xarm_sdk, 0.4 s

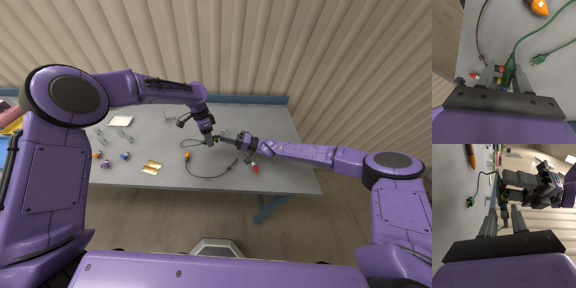R 564 -4 106, 25 97 4, -27 3 96, 31. L 535 55 105, -19 -23 -95, 89 36 -27, 39. Camera 127 4 593, 63 3 -78, 5 -100 0
right.set_servo_cartesian([564.4, -4.2, 106.2, 87.7, 15.4, 165.1])
right.set_gripper_position(282)
left.set_servo_cartesian([535.3, 55.4, 105.5, -164.2, 7.9, 114.0])
left.set_gripper_position(356)

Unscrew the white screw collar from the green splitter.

right.set_servo_cartesian([564.1, -3.5, 107.4, 95.6, 5.8, 165.0])
left.set_servo_cartesian([535.0, 55.5, 105.6, -164.3, 7.9, 114.0])
left.set_gripper_position(266)
